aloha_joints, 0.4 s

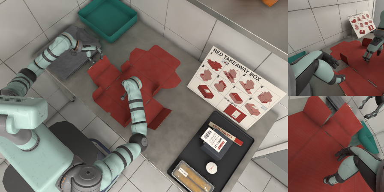R joints 59 18 -43 74 80 -86 -1, 540 12 35, 4 -17 -98, 27 95 -15, 63, tips 13 3 104, 19 82 105, 3 76 105. L joints 31 44 -3 101 95 -86 44, 536 237 145, -8 -52 -85, -97 24 -5, 30, tips 13 -18 104, 17 -60 105, 3 -61 105. Torso joints 241. Base. Camera 188 -396 1185, 31 25 -92, 65 -76 1
[0.546, 0.767, -0.054, 1.762, 1.656, -1.493, 0.762, 0.37, 0.013, -0.018, 0.104, 0.017, -0.060, 0.105, 0.003, -0.061, 0.105, 1.038, 0.308, -0.746, 1.299, 1.399, -1.505, -0.011, 0.79, 0.013, 0.003, 0.104, 0.019, 0.082, 0.105, 0.003, 0.076, 0.105, 0.241, 0.000, 0.000, 0.000]

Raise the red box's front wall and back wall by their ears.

[0.526, 0.762, -0.078, 1.846, 1.684, -1.517, 0.548, 0.17, 0.013, -0.026, 0.103, 0.017, -0.054, 0.104, 0.003, -0.057, 0.104, 1.077, 0.331, -0.736, 1.345, 1.453, -1.574, 0.055, 0.45, 0.013, 0.016, 0.104, 0.018, 0.065, 0.105, 0.003, 0.062, 0.105, 0.241, 0.000, 0.000, 0.000]
